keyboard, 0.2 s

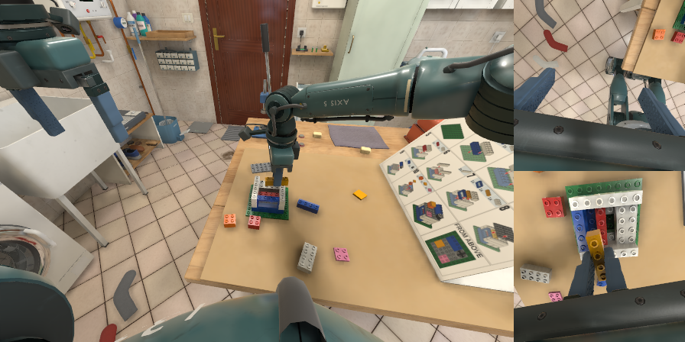R 55 359 373, 0 100 -1, -2 1 100, 14. L -274 151 269, 0 100 0, 99 0 -16, 110. Base. Camera 487, 0 66 75, 100 0 0

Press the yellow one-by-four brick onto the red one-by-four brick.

R> a14 f14 w5 e5 x14
